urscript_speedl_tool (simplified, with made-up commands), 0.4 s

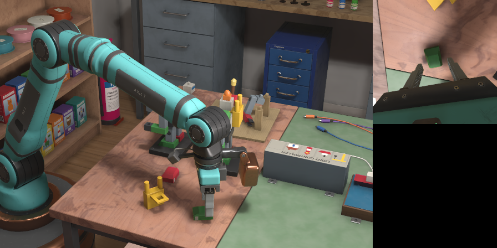R 52 899 1236, 1 100 0, -8 0 100, 62. Camera 937, 0 48 88, 100 0 0

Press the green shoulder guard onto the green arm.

speedl(in_tool([0.000, -0.001, 0.048, 0.00, 0.00, 0.00]), a=5)
rq_move(112)
